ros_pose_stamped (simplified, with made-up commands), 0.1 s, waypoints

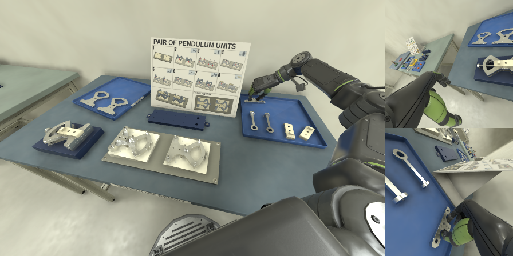R 522 -517 19, 25 -10 -96, 38 93 0, 10, tips 15 29 125, 15 64 126, 7 44 74, -10 41 66, -22 39 60. L 419 480 182, 1 0 -100, -96 -26 -1, 80, tips 15 1 124, 24 -95 125, 7 -94 125, -10 -40 66, -22 -39 60. Base. Camera 95 -26 407, 64 -22 -73, -33 -94 0
right_pose: {position: {x: 0.5221, y: -0.5172, z: 0.0194}, orientation: {x: 0.190, y: 0.973, z: -0.025, w: 0.132}}
right_gripper: {position: 0.0096}
right_thumb: {thumb_x: 0.0145, thumb_y: 0.0291, thumb_z: 0.1246}
right_index: {index_x: 0.0155, index_y: 0.0636, index_z: 0.1257}
right_middle: {middle_x: 0.0066, middle_y: 0.0438, middle_z: 0.0742}
right_ring: {ring_x: -0.0097, ring_y: 0.0406, ring_z: 0.0659}
right_little: {little_x: -0.0215, little_y: 0.0389, little_z: 0.0595}
left_pose: {position: {x: 0.4189, y: 0.4797, z: 0.1816}, orientation: {x: -0.795, y: 0.607, z: -0.004, w: 0.001}}
left_gripper: {position: 0.0804}
left_thumb: {thumb_x: 0.0150, thumb_y: 0.0009, thumb_z: 0.1243}
left_index: {index_x: 0.0241, index_y: -0.0949, index_z: 0.1253}
left_middle: {middle_x: 0.0067, middle_y: -0.0941, middle_z: 0.1251}
left_ring: {ring_x: -0.0099, ring_y: -0.0402, ring_z: 0.0661}
left_little: {little_x: -0.0216, little_y: -0.0387, little_z: 0.0596}
base: {forward: 0.0000, left: 0.0000, turn_left: 0.000}

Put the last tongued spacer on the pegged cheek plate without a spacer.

right_pose: {position: {x: 0.5221, y: -0.5176, z: 0.0190}, orientation: {x: 0.190, y: 0.973, z: -0.024, w: 0.131}}
right_gripper: {position: 0.0000}
right_thumb: {thumb_x: 0.0159, thumb_y: 0.0403, thumb_z: 0.1213}
right_index: {index_x: 0.0167, index_y: 0.0513, index_z: 0.1222}
right_middle: {middle_x: 0.0066, middle_y: 0.0438, middle_z: 0.0717}
right_ring: {ring_x: -0.0097, ring_y: 0.0406, ring_z: 0.0634}
right_little: {little_x: -0.0205, little_y: 0.0388, little_z: 0.0575}
left_pose: {position: {x: 0.4189, y: 0.4800, z: 0.1814}, orientation: {x: -0.794, y: 0.608, z: -0.003, w: 0.003}}
left_gripper: {position: 0.0810}
left_thumb: {thumb_x: 0.0150, thumb_y: 0.0008, thumb_z: 0.1243}
left_index: {index_x: 0.0240, index_y: -0.0956, index_z: 0.1252}
left_middle: {middle_x: 0.0068, middle_y: -0.0939, middle_z: 0.1251}
left_ring: {ring_x: -0.0099, ring_y: -0.0402, ring_z: 0.0663}
left_little: {little_x: -0.0213, little_y: -0.0388, little_z: 0.0587}
base: {forward: -0.0003, left: -0.0008, turn_left: 0.001}
